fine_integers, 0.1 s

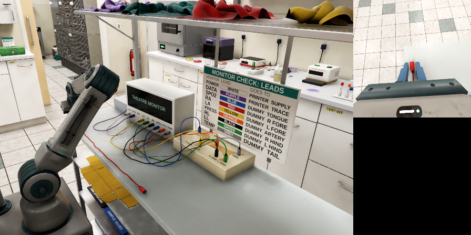R 320 480 894, -1 57 -82, 100 1 0, 19. Base. Camera -20 -827 1437, 56 72 -40, 79 -61 1
31994,47978,89414,-18703,-18803,-5792,1864,0,0,0

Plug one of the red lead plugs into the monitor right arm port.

32013,48005,88815,-18614,-18868,-5760,1864,0,0,3
